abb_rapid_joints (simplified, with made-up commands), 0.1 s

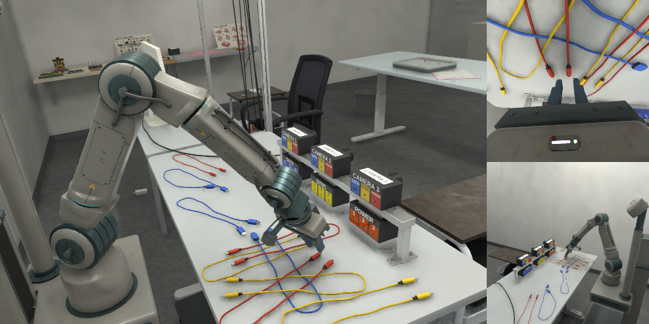R joints 33 24 11 116 36 24 -75, 560 -144 47, 43 16 -89, -35 94 -1, 21. Torso joints 344. Base. Camera 166 -804 609, 30 87 -40, 93 -37 -9
MoveAbsJ [33.2,23.8,11.1,116.2,36.1,24.3,-75.4], v10, fine, tool0;
g_MoveTo 21.1;
Set_torso [344.3];
Set_base [0.0,0.0,0.0];

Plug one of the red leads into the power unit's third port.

MoveAbsJ [33.0,24.5,11.4,116.7,36.8,22.7,-75.2], v30, fine, tool0;
Set_base [0.1,0.0,0.0];
